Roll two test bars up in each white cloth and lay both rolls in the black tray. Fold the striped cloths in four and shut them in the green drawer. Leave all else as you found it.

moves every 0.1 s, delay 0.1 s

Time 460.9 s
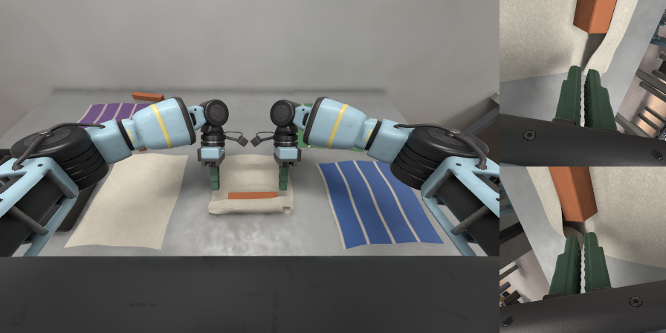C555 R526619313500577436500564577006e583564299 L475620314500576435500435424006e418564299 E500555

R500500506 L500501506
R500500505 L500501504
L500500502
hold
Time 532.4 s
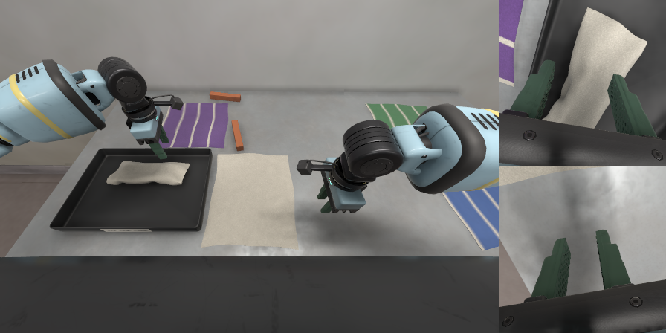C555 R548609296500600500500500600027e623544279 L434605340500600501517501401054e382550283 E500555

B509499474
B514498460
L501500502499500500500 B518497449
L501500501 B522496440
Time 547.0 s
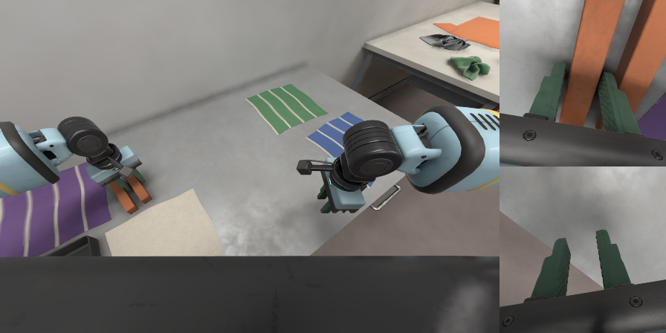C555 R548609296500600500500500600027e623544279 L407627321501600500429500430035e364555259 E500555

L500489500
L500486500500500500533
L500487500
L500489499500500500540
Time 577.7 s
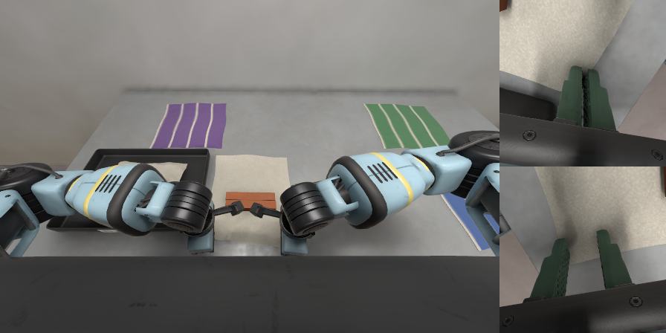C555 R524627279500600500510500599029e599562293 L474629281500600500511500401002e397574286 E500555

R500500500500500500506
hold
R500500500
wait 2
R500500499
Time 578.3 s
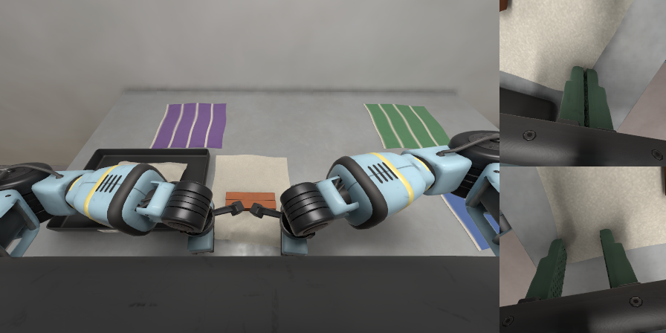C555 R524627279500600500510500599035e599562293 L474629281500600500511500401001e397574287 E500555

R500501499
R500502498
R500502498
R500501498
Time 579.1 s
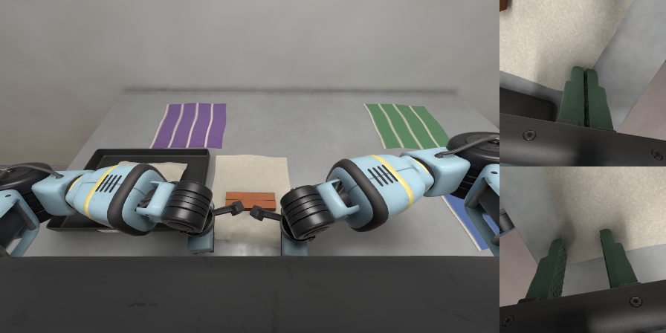C555 R524628278500600500510500599035e599562293 L474629281500600500511500401001e397574287 E500555

hold
R500501500
R500502500
R500503500
R500503500
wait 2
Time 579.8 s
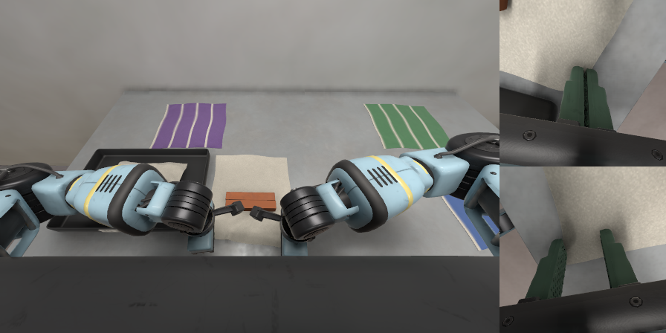C555 R524628278500600501510499599035e599563293 L474629281500600500511500401002e397574287 E500555

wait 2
R500503501499500500494
R500503502
R500503503500500500490
R500503503
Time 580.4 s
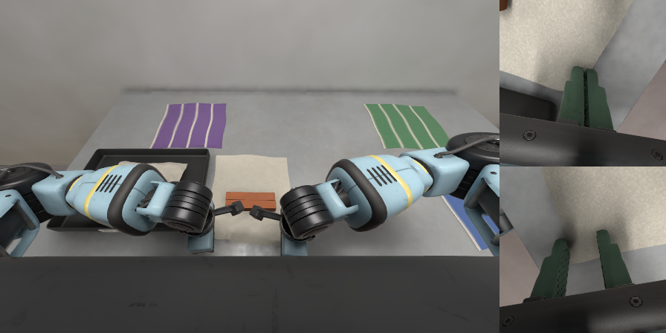C555 R524628278500600501510499599023e599562293 L474629281500600500511500401002e397574287 E500555

R500503503499500500497
R500503503
R501502503500500500494
R501503504
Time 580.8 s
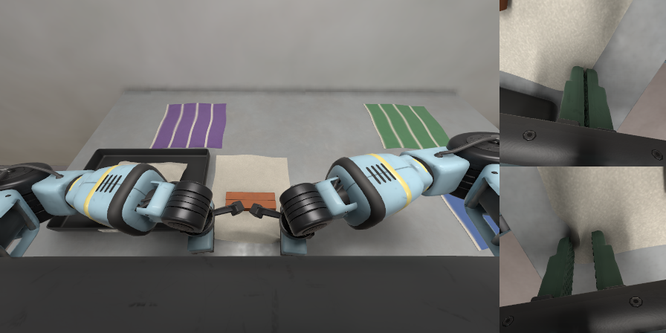C555 R524628279500600500510500599014e599562293 L474629281500600500511500401002e397574287 E500555

R500503503500500500496
R500502503
R500502503499500500497
R500503504
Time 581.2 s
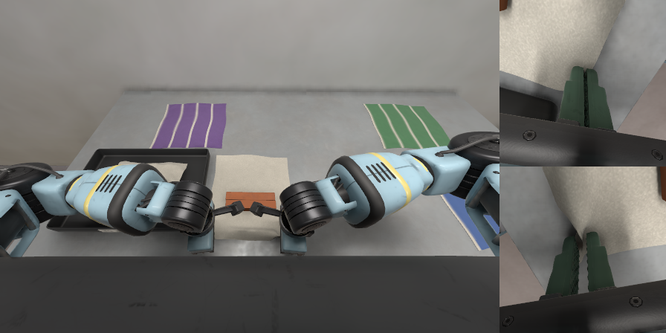C555 R524628280500600500510500599005e599562293 L474629281500600500511500401001e397574287 E500555

R500503504500500500495
hold
R501503503
hold
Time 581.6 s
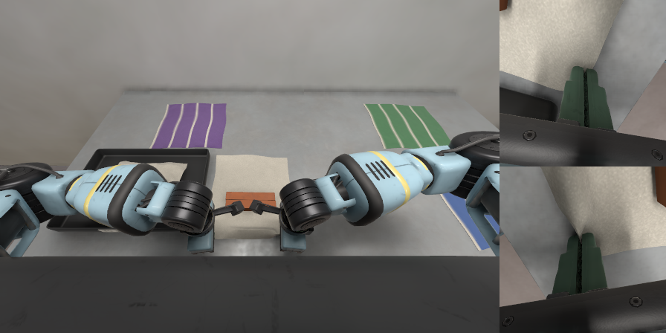C555 R524628281500600500510500600002e600562293 L474629281500600500511500401001e397574287 E500555

hold
R500502501
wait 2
R500501501 L500501501
R500499501 L500499502
R500496502 L500496503
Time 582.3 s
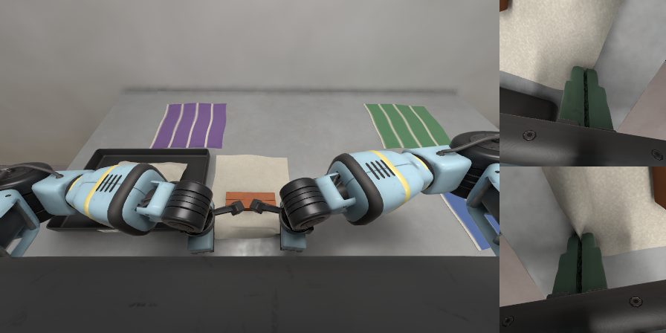C555 R524628282500600500510500599002e600562293 L474629281500600500511500401001e397574287 E500555

R500492502 L499493504499500500500
R500490503499500499500 L500490505498500500500
R500489504498500499500 L500489506497500500500
R500489506496500500500 L500489507497500500500
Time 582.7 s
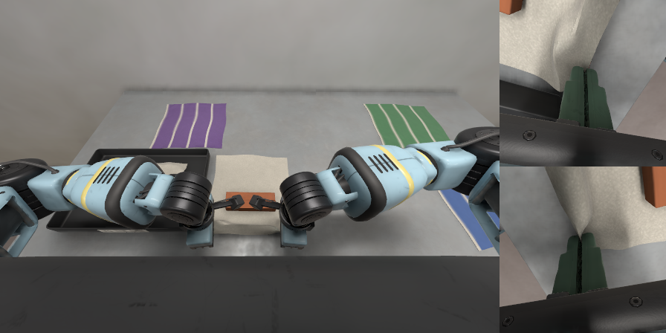C555 R524624283500600499510501599002e600560294 L474625283500600498511498401001e397572287 E500555

R501489507495500500500 L499489507496500500500
R500489507495500500500 L500490507495500500500
R500490508494500500500 L500490508494501500500
R500491509493499500500 L500490509493502500500
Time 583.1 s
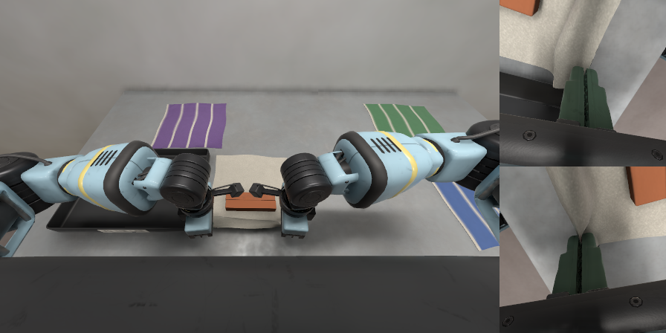C555 R524619285500600492510508599002e600557294 L474621286500600492511492401001e397569288 E500555

R500491509493498500500 L500491509493502500500
R500492510493497500500 L500493509493503500500
R500493511493497501500 L500493510492504499500
R500495510492498501500 L500494511492504499500
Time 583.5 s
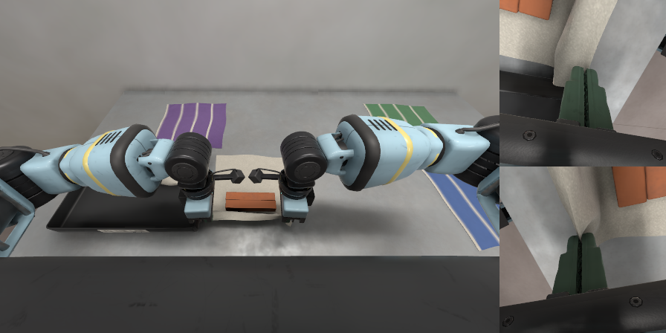C555 R524616290501598481506519598002e600555294 L474617290500598481506481402001e397567290 E500555

R500495510492498500500 L500495511492503499500
R500496511492498500500 L500496511492502500500
R500497512491499500500e494498503 L500497511491501500500
R499498512491500500500 L500498511491500499500
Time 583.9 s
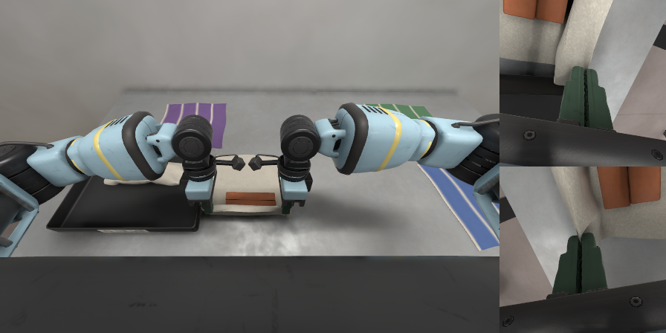C555 R524613294501595469504531595002e599555295 L474615295500595469502469405001e399566291 E500555

R499499512491500500500 L500498512491500500500
R500500511491500500500 L500500512491500500500
R500501511491500500500 L500501511491500500500
R500503512492500500500 L500503510491500500500e509497505
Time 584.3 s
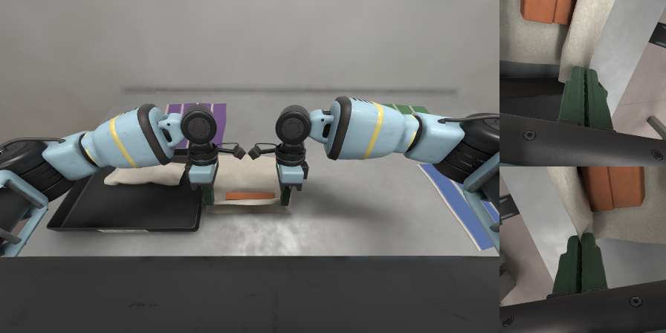C555 R524613300501590456504544590002e596555296 L474614300500590456502456410001e403566293 E500555

R500504512492500500500 L500504511491500500500e511495507
R500505511492500500500 L500505511492500500500e511496506
R500506510492500500500 L500506510492500500500e511498505
R500507509493500500500 L500506510493500500500
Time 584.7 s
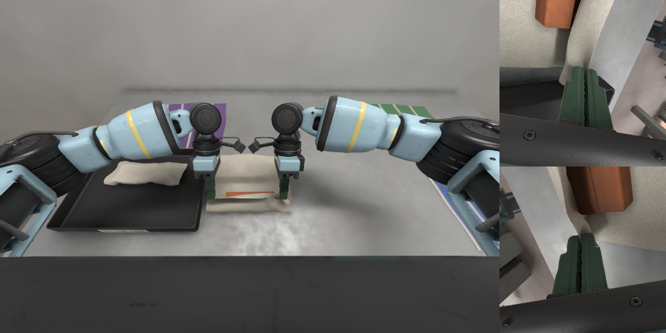C555 R524615304501584445503555584002e591558298 L474616305500583445502445417001e407565295 E500555

R500508508494500500500 L500508509494500500500
R500508507495500500500 L500508507495500500500
R500507506496500500500 L500507505496500500500e508498503
R500505504497500500500 L500505504497500500500e506494504
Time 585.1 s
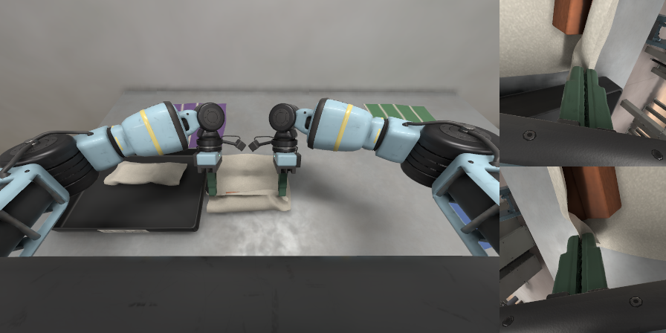C555 R524618308501578438503562578002e586561298 L474619308500578437502437422001e412566296 E500555

R500503503 L500503503498500500500e504495503
Le502498502
R500500501500500500500
hold
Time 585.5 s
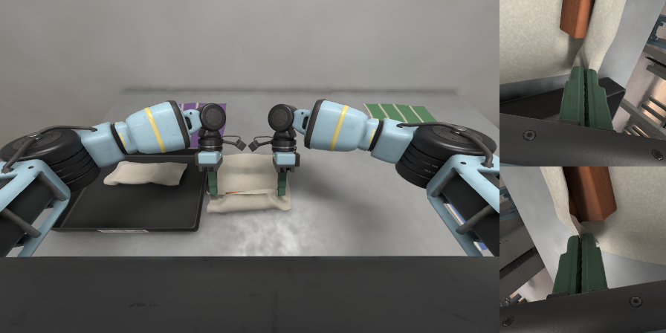C555 R524619309501577436503564577002e584562299 L474620309500576435502435424001e414564298 E500555

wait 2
L500501502
L499501503
R499500501499500500500 L500500504
L500500504
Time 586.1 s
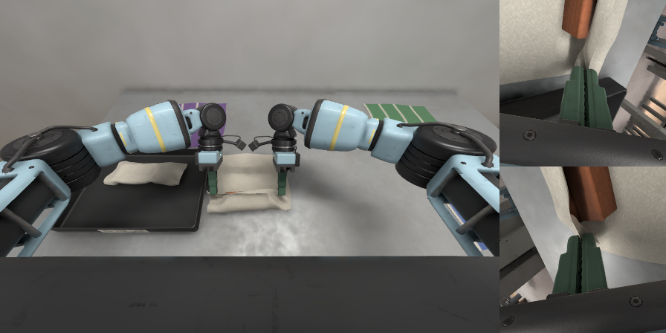C555 R524619309501577436503564577002e584562299 L473620310500576435502436424001e414564298 E500555

R500501501 L500500504
R500501500500500501514 L499501503500500501515
R500500500 L500500502
hold
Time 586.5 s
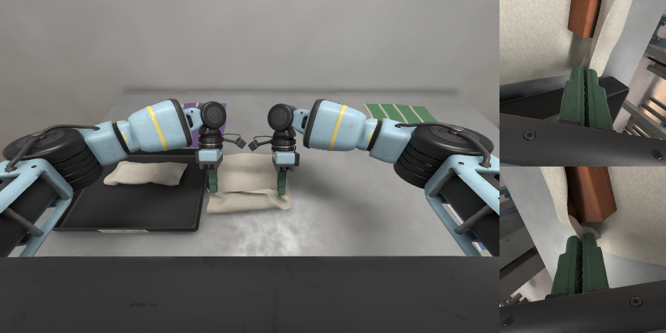C555 R524619309500576435503564576011e584563299 L473620311500576435502435424006e415564298 E500555

L500500500
hold
hold
hold
R500500502501500500500 L500500502502500500500
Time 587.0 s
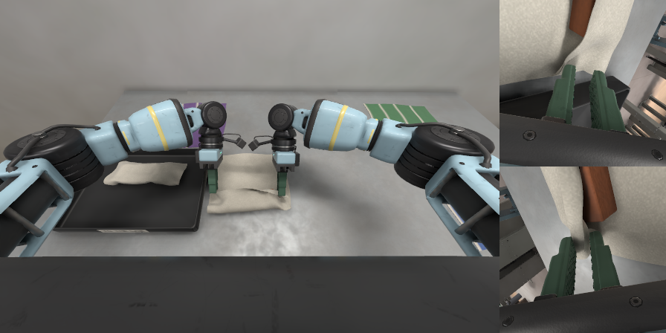C555 R524619309500576435503565576016e584563299 L473620311500576435502435424016e416564298 E500555

R500500504503500500500 L501499504503500499500
R500499507505500500500 L501499507505500499500
R501499509506500500500 L500499509506500500500
R501498511507500500500 L501498510507500500500
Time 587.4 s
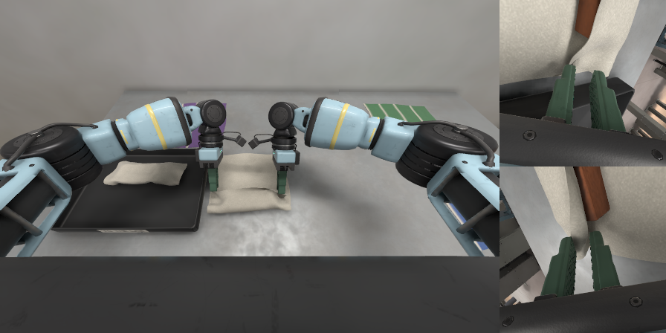C555 R524619311500580440503560580016e584562299 L474620314500580440502440420016e415563298 E500555

R501499511508500500503e503490501 L501498510508500500500
R501499511508500500500 L501498510508500500500
R501499510507500500500 L501499509507500500500
R501499508505500500500 L501499507505500499500
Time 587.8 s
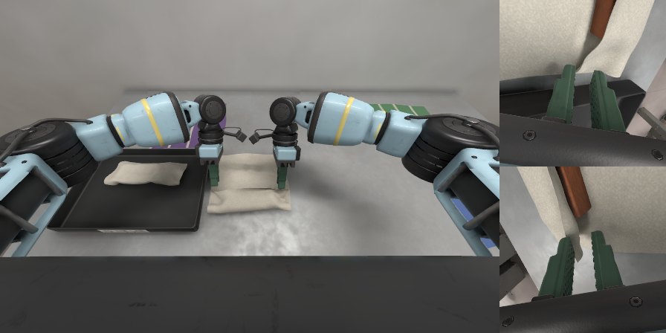C555 R524619316500586449503551586019e585558299 L474620318500586449502449414016e414561299 E500555

R501499505504500500500 L500499505504500500500
R500500502 L500500503
hold
hold
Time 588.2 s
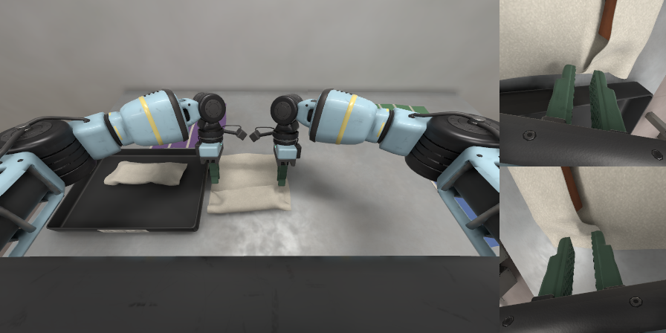C555 R524619318500588453503547588019e586557299 L474619320500588453502453412016e414560299 E500555

hold
R500500504502500499500 L500500503502500500503
R500500509504500500504 L500500508504500500507
R501500516507500500500 L501500515507500500500
R502501522510500500506 L502501521510500500504
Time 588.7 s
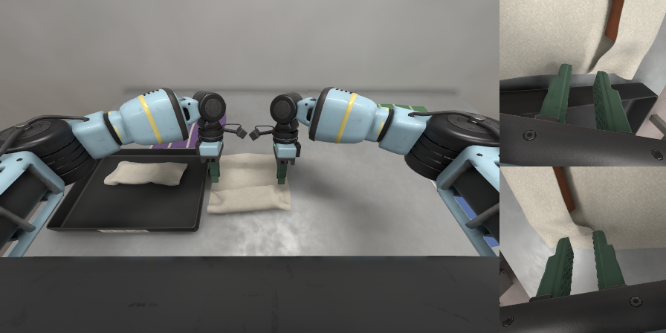C555 R524619321500590457503543590023e586557300 L474620322500590457502457410023e414560299 E500555

R503501527514500500500 L502501527513500500500
R503501531516500500504 L501501531515500500504e501491502
R503501532516500500500 L501501532516500499500e501491502
R502502531515500500500 L501502531515500500503e501494501
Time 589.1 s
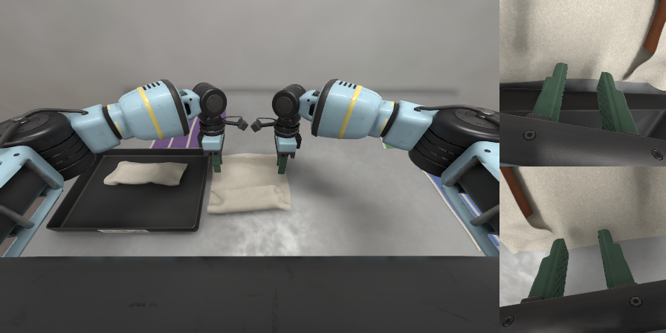C555 R526619333500597476503524597031e586555300 L475620335500597476502476403031e415557300 E500555

R502504528513499500500 L501504528514500500500e502497501
R502507523511499500500 L501507523512500500500
R501507518509499501500 L501507517509501500500
R500508512506498501503 L501508512506501500500
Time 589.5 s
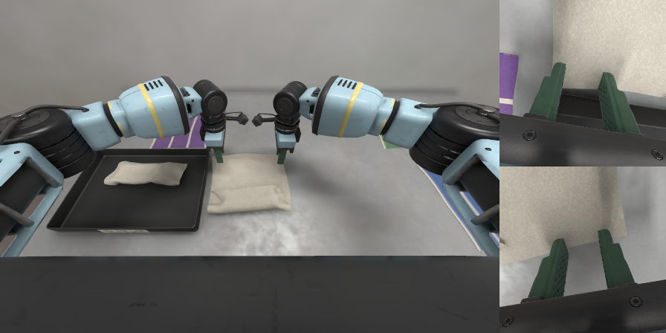C555 R527621344500600494502505600031e586554300 L475622346500600495501495400034e416556300 E500555

R501506508504498500500 L501506508
R500504505 L500504504502500500500
R500502502501500500500 L500502502
hold
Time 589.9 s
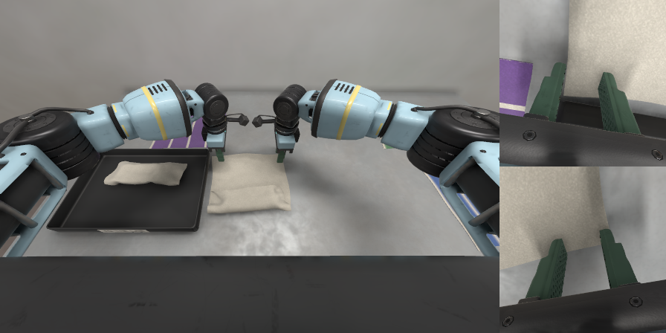C555 R527623348500600499500501600034e586555300 L476624349500600500501500400034e417557300 E500555

hold
hold
R499501501 L499502499
R499503501 L499503499
R498505502500501500500 L498505499
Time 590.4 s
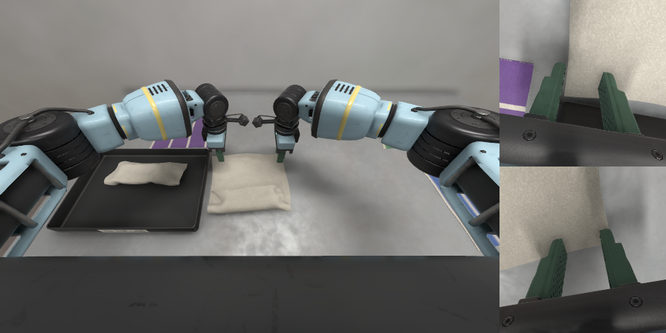C555 R527624348500600500500500600034e585555300 L475625349500600500501500400034e417557300 E500555

R497507503 L497506498500499500500
R496507503 L497507498
R496507503 L498507498
R497505502 L498505498
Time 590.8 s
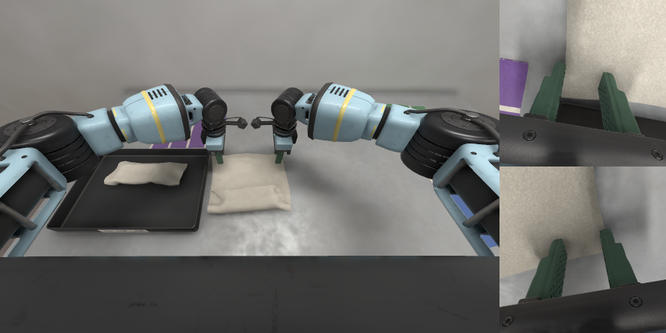C555 R525626349500600500501500600034e583557300 L474627348500600500501500400034e416558300 E500555

R499504502500501500500e497498501 L499503499
L499502500
L500501500
L500500500
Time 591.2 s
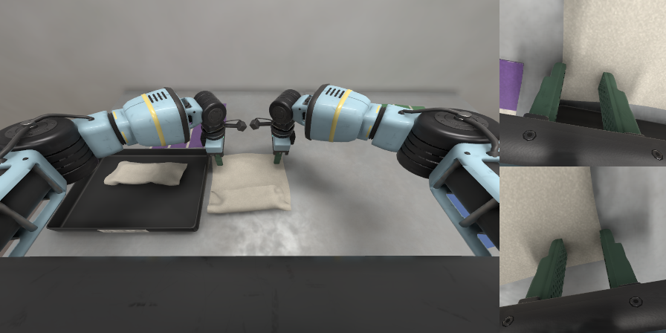C555 R525628350500600500502500600034e582556301 L474629348500600500501500400034e415559300 E500555

R500500499500500500497
hold
hold
R500502500 L500501500
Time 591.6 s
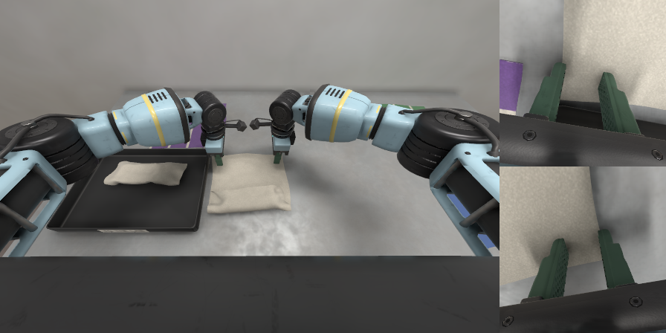C555 R525628349500600500502500600031e582556301 L474629348500600500501500400034e415559299 E500555

R500503500 L500503500
R500504500 L500504500
L500504500
R500504500500500500503 L500505500
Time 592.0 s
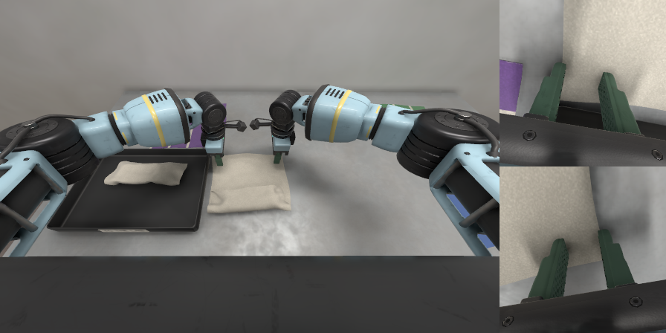C555 R525628350500600500502500600031e582557301 L474629348500600500502500400034e415560300 E500555

hold
L500504500
R500504500499500500494 L500504500499500500493
R500504499 L500504499
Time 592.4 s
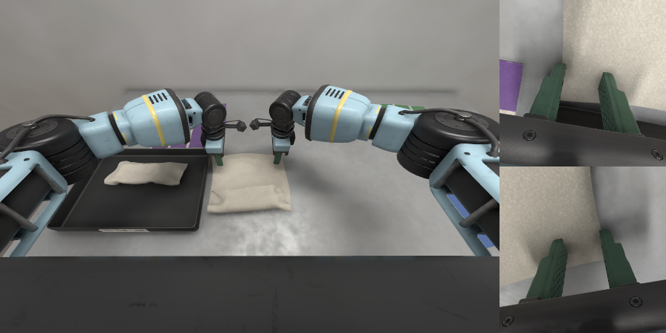C555 R525628350500600500502500600034e582557301 L474629348500600500502500400034e415560300 E500555

R500504498500500500490 L500504498500500500496
L500504497
R500503497499500500493 L499503497499500500494
L499504497
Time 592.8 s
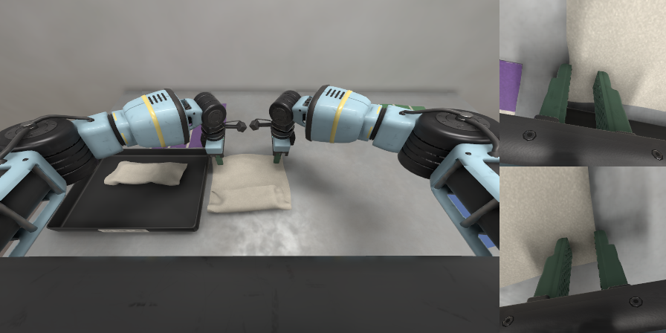C555 R524628349500600501502499600024e582557301 L474629347501600501502501400024e415560300 E500555

R501504498500500500496 L499504497499500500495
R501504497 L499504497
R501504497499500499495 L499504497500500500495
R501504497 L499504497
